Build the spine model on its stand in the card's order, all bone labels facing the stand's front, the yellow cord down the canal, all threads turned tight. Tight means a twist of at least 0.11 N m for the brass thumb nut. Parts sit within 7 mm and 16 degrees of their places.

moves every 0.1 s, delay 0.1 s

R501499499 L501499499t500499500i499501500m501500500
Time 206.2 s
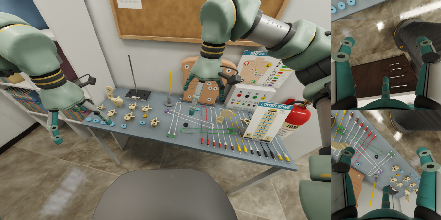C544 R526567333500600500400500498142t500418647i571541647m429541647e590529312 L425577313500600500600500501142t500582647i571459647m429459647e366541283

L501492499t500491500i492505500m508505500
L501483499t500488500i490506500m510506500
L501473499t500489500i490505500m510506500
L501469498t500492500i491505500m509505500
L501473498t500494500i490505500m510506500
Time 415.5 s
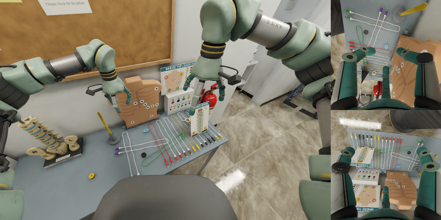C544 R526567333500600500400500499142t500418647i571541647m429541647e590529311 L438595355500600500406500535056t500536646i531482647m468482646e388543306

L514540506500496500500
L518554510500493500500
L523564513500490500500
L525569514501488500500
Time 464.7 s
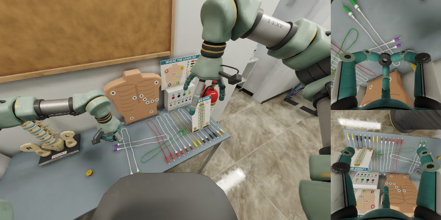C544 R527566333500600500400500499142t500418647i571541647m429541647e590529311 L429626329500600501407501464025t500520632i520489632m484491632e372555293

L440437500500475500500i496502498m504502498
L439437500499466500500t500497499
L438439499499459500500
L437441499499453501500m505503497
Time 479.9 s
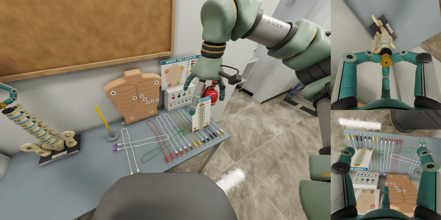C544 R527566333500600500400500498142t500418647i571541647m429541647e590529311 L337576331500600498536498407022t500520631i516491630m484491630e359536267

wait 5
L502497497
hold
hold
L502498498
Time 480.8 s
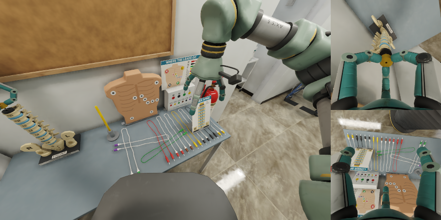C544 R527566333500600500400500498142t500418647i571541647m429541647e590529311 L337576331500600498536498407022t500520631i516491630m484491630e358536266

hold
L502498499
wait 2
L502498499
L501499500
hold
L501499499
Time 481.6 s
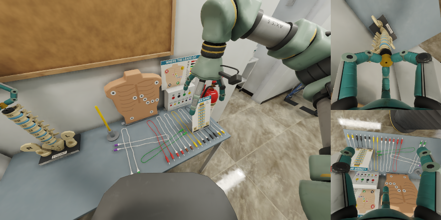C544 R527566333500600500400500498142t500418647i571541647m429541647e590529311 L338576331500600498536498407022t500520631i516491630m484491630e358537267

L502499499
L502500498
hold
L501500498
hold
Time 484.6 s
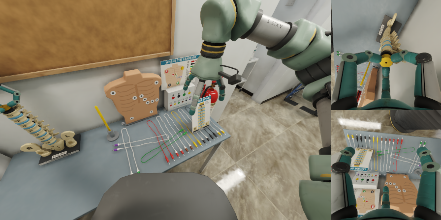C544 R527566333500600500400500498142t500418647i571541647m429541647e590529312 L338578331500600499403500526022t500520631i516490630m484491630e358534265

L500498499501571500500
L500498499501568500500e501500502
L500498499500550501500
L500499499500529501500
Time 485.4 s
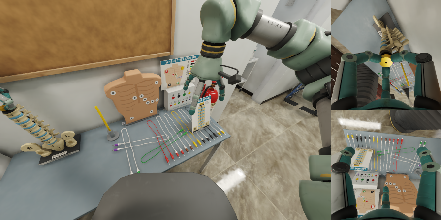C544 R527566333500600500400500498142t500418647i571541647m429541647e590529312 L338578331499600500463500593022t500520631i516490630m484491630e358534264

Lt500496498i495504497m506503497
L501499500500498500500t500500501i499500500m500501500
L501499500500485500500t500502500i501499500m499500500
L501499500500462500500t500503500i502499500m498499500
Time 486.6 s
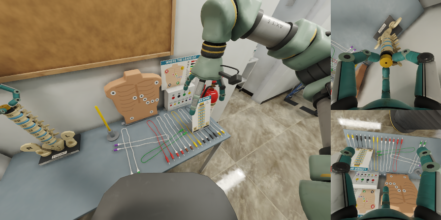C544 R527566333500600500400500498142t500418647i571541647m429541647e590529311 L338579331500600500403500476031t500524631i520488631m480489631e357537265

L501498498500423500500m499499501
L502498498500423500500i501500501m499499501
L502498498500423500500
L502498499500424500500
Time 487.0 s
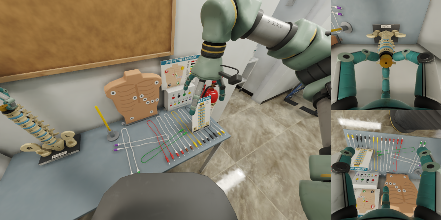C544 R527566333500600500400500498142t500418647i571541647m429541647e590529311 L338579331500600500453500412033t500525632i521488632m479488632e357539265

L501498499500424500500
L501498499500424500500
L501498498500436500500
L501498498500458500500
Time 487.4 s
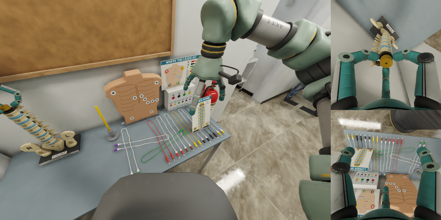C544 R527566333500600500400500498142t500418647i571541647m429541647e590529311 L338579331501600500533500406034t500525632i522488633m479488632e357541266

L501499498500479500500
hold
hold
L502498499
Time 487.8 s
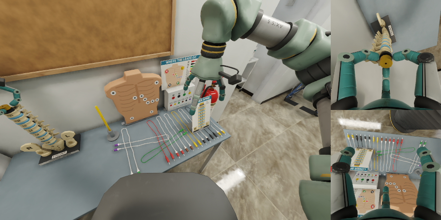C544 R527566333500600500400500498142t500418647i571541647m429541647e590529311 L338579331501600500557500418034t500525632i522488633m479488632e357542266

hold
Lt500496500i496502500m503502500
L501498499500501500500t500495500m504502500
L501498499500506500500i496502500
L501498499500525500500t500499500i499500500m501501500
L501498499500548500500t500498498i495503497m505503497
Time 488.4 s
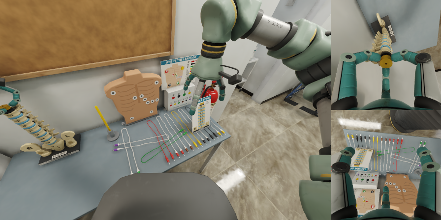C544 R527566333500600500400500498142t500418647i571541647m429541647e590529311 L338579331501600500556500417026t500521632i518489633m482489632e357542266

L501498499500565500500t500492495i488507491m512507492
L502498499500573500500t500488493i484510488m517509488
L502497499500576500500i484509488
L502497499501577500500t500490494i486508490m515507490
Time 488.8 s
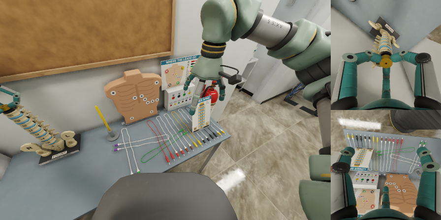C544 R527566333500600500400500498142t500418647i571541647m429541647e590529311 L338579331501600500501500400022t500520631i516491631m483492631e357541266

L502497499501577500500t500491495i487508491m514506491
L502497499501577500500t500492496i488507492m512505492
L502497499500576500500t500493496i489507493m511505493
L502497499500576500500t500494496i490506493m510504493
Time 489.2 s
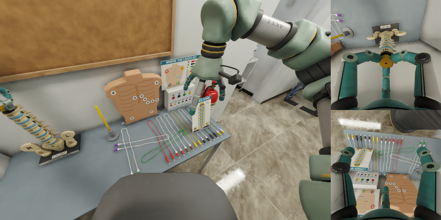C544 R527566333500600500400500498142t500418647i571541647m429541647e591529311 L338579331500600500427500432022t500520631i516491631m484491631e357539265

L502497499500577500500t500494497i491506494m509504494
L502497499501577500500t500495497i491505494m508503495
L502497499501577500500
L501497499501577500500i492505494
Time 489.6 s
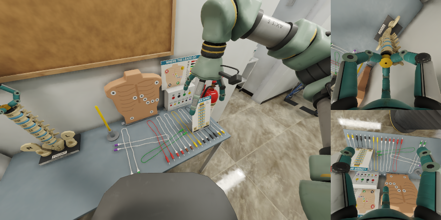C544 R527566333500600500400500498142t500418647i571541647m429541647e591529312 L338579331500600499400500508022t500520631i516491631m484491631e358537265

L501497499500577500500i492505495
L501497499500573500500t500496498m507503496
L501497499500553500500
L501497499500531500500i492505495
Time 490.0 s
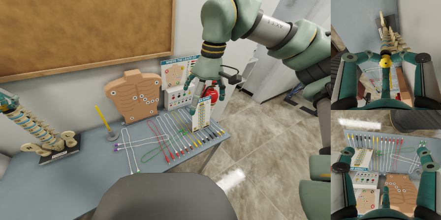C544 R527566333500600500400500498142t500418647i571541647m429541647e591529312 L338579331500600500439500579022t500519631i516491632m484491631e358535265

hold
Lt500497498
Li493505495
hold
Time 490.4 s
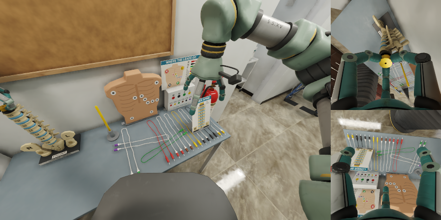C544 R527566333500600500400500498142t500418647i571541647m429541647e590529312 L338579331500600499463500593022t500519631i516490632m484491632e358535264

Lt500499499i496502498m504501498
L502498499501498500500t500499500i499500500m501500500
L502498499500485500500t500502500i501499500m499499500
L502498499500463500500t500503500i502499500m498499500
L502498499500442500500t500504500i503499499m497499499
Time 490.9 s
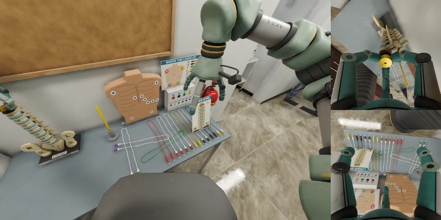C544 R527566333500600500400500498142t500418647i571541647m429541647e590529312 L338579331500600500457500590025t500520631i518489632m483490632e358535264

L502498499500430501500m497499500
L502499498500425500500i501499499
L501498498500424500500
L501499498500423500500i501499500m499499500
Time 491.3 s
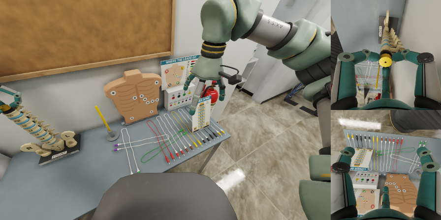C544 R527566333500600500400500498142t500418647i571541647m429541647e590529311 L339579331500600500407500538031t500524631i520488631m480489632e358536265

L501498498500423500500t500501501i501499501
L501499498499423500500m499499501
L501498498500423500500
L501498499500423500500e501503506
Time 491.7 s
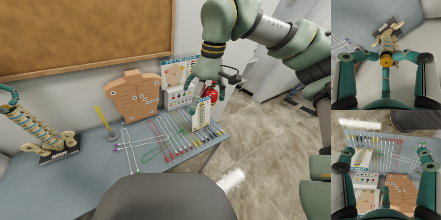C544 R527566333500600500400500498142t500418647i571541647m429541647e590529311 L338579331500600500410500457033t500525632i521487632m479488632e357538265

L501498499500423500500
L501498499500424500500
L501499498500424500500
L502499498500423500500
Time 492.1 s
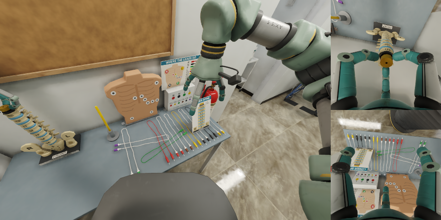C544 R527567333500600500400500498142t500418647i571541647m429541647e590529312 L338579331501600500472500404033t500525632i521487632m479488633e357540266

L502498498500423500500
L502498499500436500500
L501498499500458500500
hold
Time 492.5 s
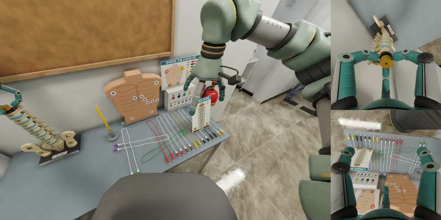C544 R527567333500600500400500498142t500418647i571541647m429541647e590529312 L338579331501600500547500412033t500525632i521487632m479488633e357542266

hold
hold
hold
L502498498500501500500t500495500i497502500m504502500
L502498498500506500500i496502500m505503500
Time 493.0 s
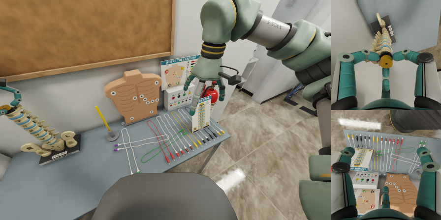C544 R527567333500600500400500498142t500418647i571541647m429541647e590529311 L338579331501600500557500418033t500525632i521487632m479488633e357543266

L501498498500525500500t500495500i496502500
L501498499500547500500t500500499i499501500m502501499
L501498499500565500500t500496497i494504496m507504495
L502498499500573500500t500492495i489507492m513506491
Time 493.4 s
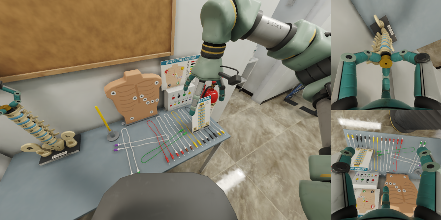C544 R527567333500600500400500498142t500418647i571541647m429541647e590529312 L338579331501600500539499408025t500520633i518489632m482490633e357542266

L502498499500576500500t500490494i487508490m515508489
L502497499501577500500i487508491
L502497499501577500500i488507491
L502497499501577500500t500492495i489507492m513507491
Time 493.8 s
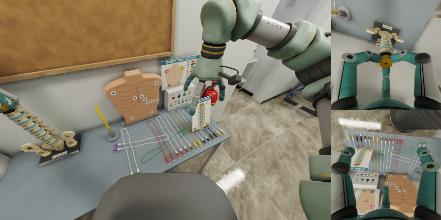C544 R527567333500600500400500498142t500418647i571541647m429541647e591529311 L338579331501600499461499408022t500519631i516490631m483491632e357540266

L502497499500577500500t500493496i490507493m512506492
L502497499500577500500i491506494m511505493
L502497499500576500500t500494497
L502497499501576500500i492505495m510505494
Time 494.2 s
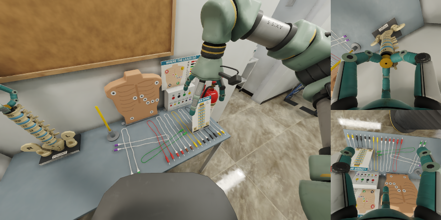C544 R527567333500600500400500498142t500418647i571541647m429541647e591529312 L338579331500600499405500468022t500519631i516490631m483491632e357538265

L502497499501577500500m509505494
L502497499501577500500t500495497
L502497499500577500500i492504495m508504495
L502497499500573500500i493504495
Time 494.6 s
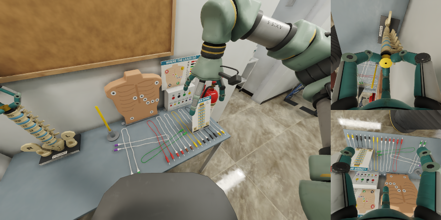C544 R527567333500600500400500498142t500418647i571541647m429541647e591529312 L338579331500600500412500548022t500519631i517491631m484491632e358537265

L502497499500554500500m507504495
Lt500496498
hold
hold
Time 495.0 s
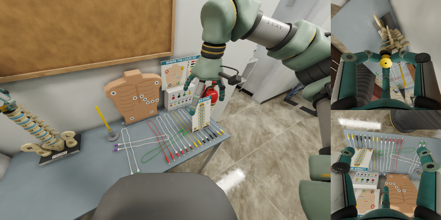C544 R527567333500600500400500498142t500418647i571541647m429541647e591529312 L338579331500600499459500591022t500519631i517490631m484491632e358535264

hold
hold
Lt500498499i496502498m504502498
L502497499500494500500t500501500i499500500m501500500
L502497499500474500500t500502500i501499500m499499500
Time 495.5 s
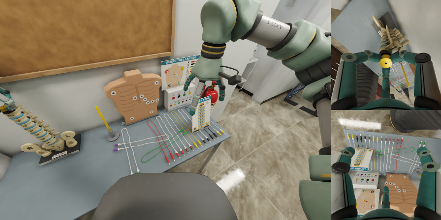C544 R527567333500600500400500498142t500418647i571541647m429541647e591529312 L338579331500600500462500593022t500519631i517490631m484491632e358535264

L502498499500452500500t500503500i502499500m498499500e502500504
L501498499500435500500t500503500i503498499m497499499
L501499499500427500500
L501498498500424500500m498499500
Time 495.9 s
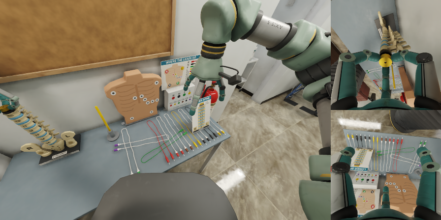C544 R527567333500600500400500498142t500418647i571541647m429541647e591529311 L338579331500600500430500571028t500522631i520489632m482489632e358535264

L501499498500423500500t500501500m498499500
L501499498500423500500t500501501i500500501
L501499498499423500500t500501501i500500501m498499501
L501498498499423500500t500501501
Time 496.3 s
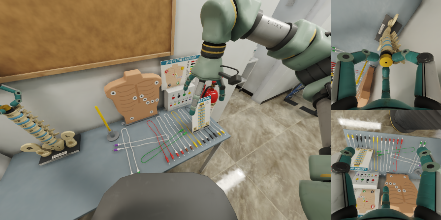C544 R527566333500600500400500498142t500418647i571541647m429541647e590529311 L338579331500600500400500497031t500524631i521488631m480488632e357537265

L501498498499423500500
L501498499500424501500i501500500
L501498499500424501500
L502498499500424500500
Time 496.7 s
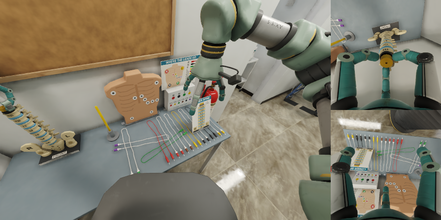C544 R527566333500600500400500498142t500418647i571541647m429541647e590529311 L338579331501600499435500424033t500524632i521488632m478488633e357539265

L502498498500423500500
L501498498500423500500
L501499498500427500500
L501498499500446500500
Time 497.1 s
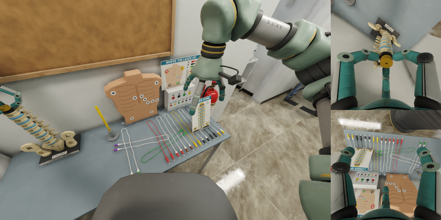C544 R527566333500600500400500498142t500418647i571541647m429541647e590529311 L338579331501600500513500401034t500525632i522488632m478488633e357541266

hold
hold
hold
hold
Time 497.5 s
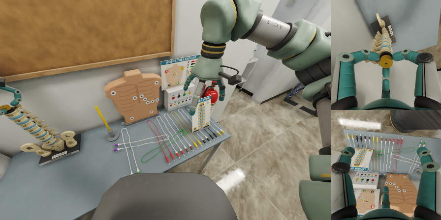C544 R527566333500600500400500498142t500418647i571541647m429541647e590529311 L338579331501600500556499417034t500525632i522488632m478488633e357543266

hold
L502498498500501500500t500495500i496502500m505502500
L502498498500506500500
L502498498500525500500m505503500
L501498499500547500500t500501500i499500500m501501499
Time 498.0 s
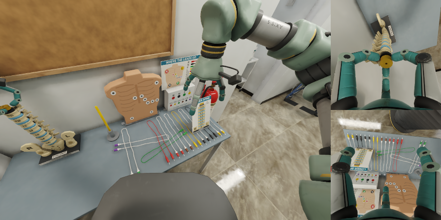C544 R527566333500600500400500498142t500418647i571541647m429541647e590529311 L338579331501600500556499417028t500521633i520489632m481489633e357543266

L501498499501565500500t500497498i495503497m507504496
L502498500501573500500t500494496i491505494m511506493
L502498499501576500500t500491495i488507492m513507491
L502498499500576500500t500491494
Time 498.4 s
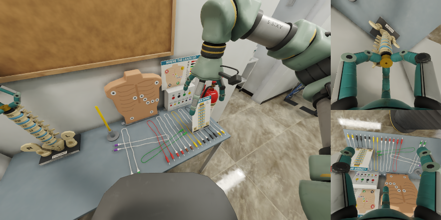C544 R527566333500600500400500498142t500418647i571541647m429541647e591529311 L338579331501600500501500400022t500520632i517490631m483491632e357541266

L502498499500577501500m512507491
L502498499500577500500m513507491
L502498499500577500500t500492495i490506494m511506492
L501498499500577500500t500493496i492505495m510506493
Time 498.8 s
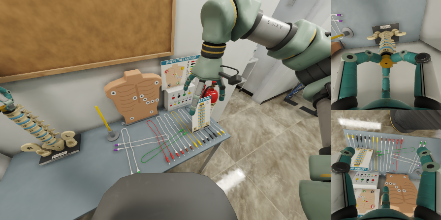C544 R527566333500600500400500498142t500418647i571541647m429541647e591529312 L338579331500600499427500432022t500520631i516491631m484491632e357539266

L501498499500577500500
L501498499501577500500t500494496i493504495m509505494
L501498499500577500500m508505494
L502497500500576500500i493504496
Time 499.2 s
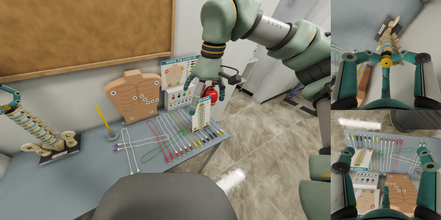C544 R527566333500600500400500498142t500418647i571541647m429541647e590529312 L338579331500600499400500509022t500520631i516491631m484491631e357538265

L502497500500576500500t500495497
L502497500500573500500e504490501
L502497500501554500500
hold
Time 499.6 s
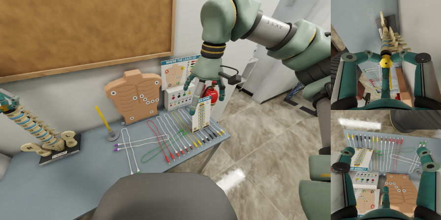C544 R527566333500600500400500498142t500418647i571541647m429541647e591529312 L338579331500600499438500579022t500520631i517491631m484491631e358536265

L502497500500513500500
hold
hold
hold
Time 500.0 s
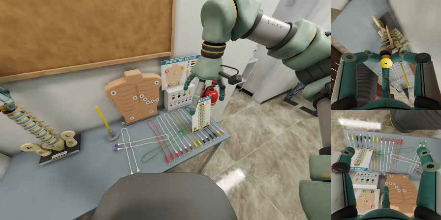C544 R527566333500600500400500498142t500418647i571541647m429541647e591529312 L338579331500600500463500593022t500519631i517490631m484491631e358534264

hold
L502497500501498500500t500497499i496502498m504503498
L502498500501493500500t500499500i499500500m501500500
L502498499500474500500t500502500i501499500m499499500
L502498499500452500500t500503500i502499500m498499500
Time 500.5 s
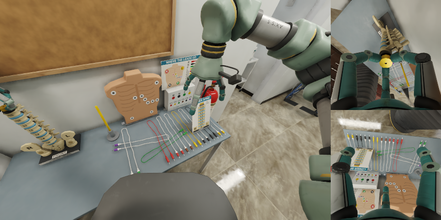C544 R527566333500600500400500498142t500418647i571541647m429541647e591529312 L338579331500600500461500592023t500519632i517490631m484490632e358534264

L502498499500435500500t500504500i502499500m497499500
L501498499500426500500t500503500m497499500
L501498498500424500500
L501499498499423500500i501500499
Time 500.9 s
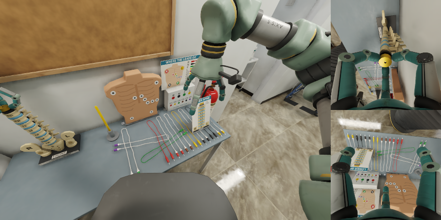C544 R527566333500600500400500499142t500418647i571541647m429541647e590529311 L338579331500600500417500556029t500523632i520488632m481488632e358535264

L501499498499423500500
L501499498500423500500i500499500m499500500
L502498499500423500500t500501501i501499501m498500500
L501498498500424500500
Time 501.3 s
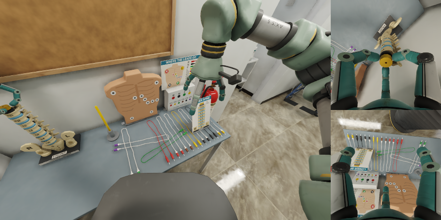C544 R527566333500600500400500498142t500418647i571541647m429541647e590529311 L338579331500600499403500476031t500524631i521488631m480488632e357537265

L501498498500424500500i501500501
L501498498500424500500
L501498498500423500500
L502498499500423500500
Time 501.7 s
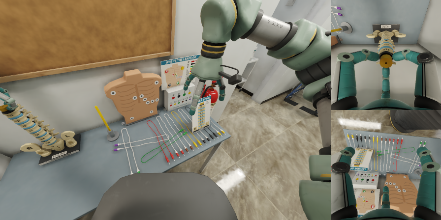C544 R527566333500600500400500498142t500418647i571541647m429541647e590529311 L338579331501600500452500412033t500525632i521488632m479488632e357540265

L502498499500423500500
L502498499500427500500
L501498499500446500500
hold
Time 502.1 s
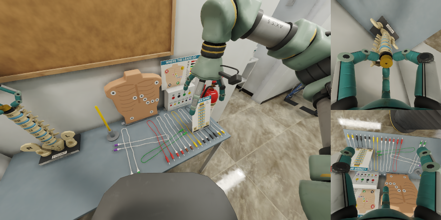C544 R527566333500600500400500498142t500418647i571541647m429541647e590529311 L338579331501600500533500406033t500525632i522488632m479488632e357542266

hold
hold
L502498498
hold
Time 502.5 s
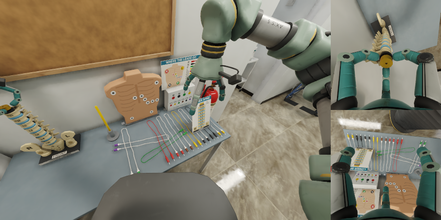C544 R527566333500600500400500498142t500418647i571541647m429541647e590529311 L338579331501600500557500418033t500525632i522488632m479488632e357542266

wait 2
L501498499500501500500t500495500i496502500m504502500
L501498499500506500500
L501498499500525500500t500495500i496502500
L502498499500547500500t500500499i498501499
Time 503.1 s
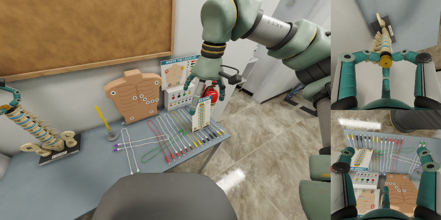C544 R527566333500600500400500498142t500418647i571541647m429541647e590529311 L338579331501600500556500417028t500521632i519489632m481489632e357542266

L502498499500564500500t500496497i493504496m507504496
L502498498500573500500t500493495i489506493m511506493
L501498499500576500500t500491495i489506492m512506491
L501498499500577500500t500491495i490506493m512506492
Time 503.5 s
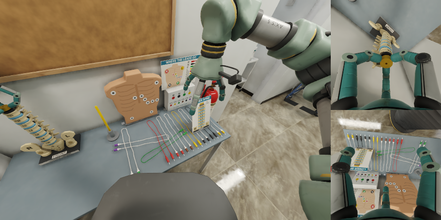C544 R527566333500600500400500498142t500418647i571541647m429541647e590529311 L338579331501600500502500400022t500520631i516491631m483491631e357541266

L501498499501577500500i489506492
L501497499501577500500t500491495m513507491
L501497499501577500500i489506493m511506492
L501497500500577500500t500493496i490506494m510506493
